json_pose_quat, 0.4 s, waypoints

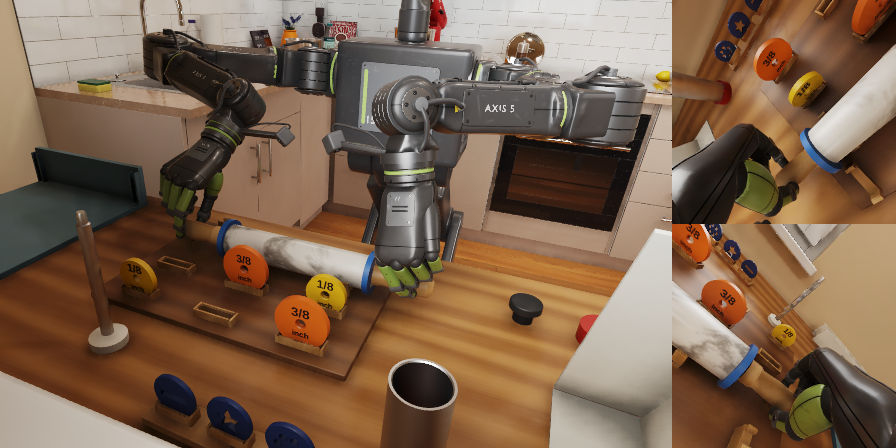R 526 -207 43, 19 -15 -97, 98 0 19, 14, tips 15 29 124, 15 71 126, 7 44 75, -10 41 66, -21 39 60. L 531 155 50, -42 27 -87, -90 -1 44, 10, tips 16 -30 124, 15 -66 125, 7 -45 63, -10 -43 56, -22 -42 51. Camera 1047 240 378, -84 -32 -44, -38 93 4
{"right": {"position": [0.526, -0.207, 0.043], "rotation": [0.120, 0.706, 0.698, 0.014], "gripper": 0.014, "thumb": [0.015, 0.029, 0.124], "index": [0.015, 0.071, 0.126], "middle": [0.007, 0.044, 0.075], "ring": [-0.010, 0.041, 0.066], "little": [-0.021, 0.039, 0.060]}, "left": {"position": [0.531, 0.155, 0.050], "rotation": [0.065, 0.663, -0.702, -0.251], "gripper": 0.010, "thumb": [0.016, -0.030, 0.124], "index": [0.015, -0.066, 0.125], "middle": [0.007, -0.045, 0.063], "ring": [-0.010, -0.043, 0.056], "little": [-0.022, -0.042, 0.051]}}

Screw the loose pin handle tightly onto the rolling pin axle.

{"right": {"position": [0.531, -0.206, 0.044], "rotation": [-0.088, 0.682, 0.699, -0.195], "gripper": 0.000, "thumb": [0.016, 0.041, 0.121], "index": [0.017, 0.057, 0.122], "middle": [0.007, 0.044, 0.070], "ring": [-0.010, 0.041, 0.062], "little": [-0.020, 0.039, 0.057]}, "left": {"position": [0.526, 0.157, 0.047], "rotation": [-0.185, 0.711, -0.678, -0.012], "gripper": 0.000, "thumb": [0.018, -0.049, 0.118], "index": [0.018, -0.046, 0.119], "ring": [-0.011, -0.044, 0.055], "little": [-0.021, -0.042, 0.051]}}
